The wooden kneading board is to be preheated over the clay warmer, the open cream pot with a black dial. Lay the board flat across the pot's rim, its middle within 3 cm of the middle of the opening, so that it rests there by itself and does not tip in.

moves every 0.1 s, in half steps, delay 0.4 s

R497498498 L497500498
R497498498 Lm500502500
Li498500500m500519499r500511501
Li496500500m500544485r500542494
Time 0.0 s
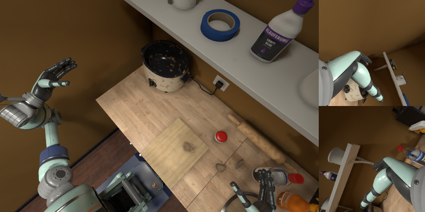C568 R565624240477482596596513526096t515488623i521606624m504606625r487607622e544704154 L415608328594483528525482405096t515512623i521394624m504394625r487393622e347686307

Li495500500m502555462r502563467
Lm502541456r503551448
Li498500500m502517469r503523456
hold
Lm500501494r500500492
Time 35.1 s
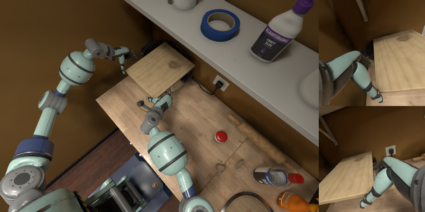C568 R496665334470564570591498541072t515488623i515605624m506544575r490540566e522635215 L456665380524596488448502414070t514512623i515399625m506456575r490460566e371652315

hold
hold
hold
L495498496
hold
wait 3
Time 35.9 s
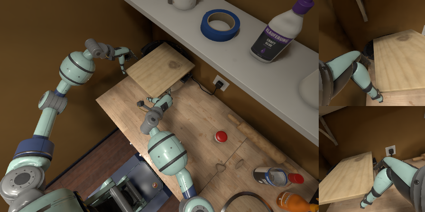C568 R496665334470564570591498541072t515488623i515605624m506544575r490540566e522635215 L456665380524596488448502414070t514512623i515399625m506456575r490460566e371652315

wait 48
R504500508498500503500 L502498497501496498500
R509498517497500508500 L508496499502494497500
R508496526498500506500 L509498512502496497500
R504498534 L507498531
R504498544 L506498545t502498501
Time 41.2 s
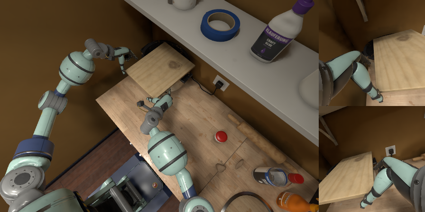C568 R496665334470564570591498541072t515488623i515605624m506544575r490540566e522635215 L456665380524596488448502414071t514512623i515398625m506456575r490460566e371652315

R505500549t501502501i502500501 L505500549
R506500545 L506500545t502497501
R502498537i503499501 L506498538
R500498526t501504502 L504498528t501497501
R499498517 L500498520t501497501
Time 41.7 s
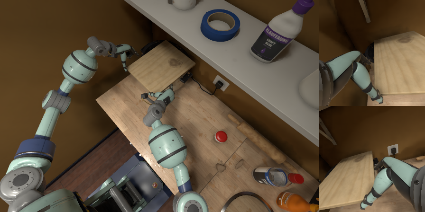C568 R498665342468564570591502541074t514486622i514606623m506544575r490540566e516635219 L458664386526596489451504413072t514514622i515397625m506456575r490460566e377652316

Rt501504501 L498500509t501497501
R496498499t501504501i503497501
hold
Lt500497500
Rt500503501
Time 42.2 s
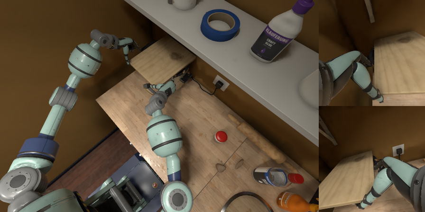C568 R500665352468564570591502541074t515487623i515607623m506544575r490540566e506634226 L460664396526596489450504413071t515513623i515397625m506456575r490460566e386648318

Ri501496502
L497498498t501497501
L498498499t501497501
Rt500502500
hold
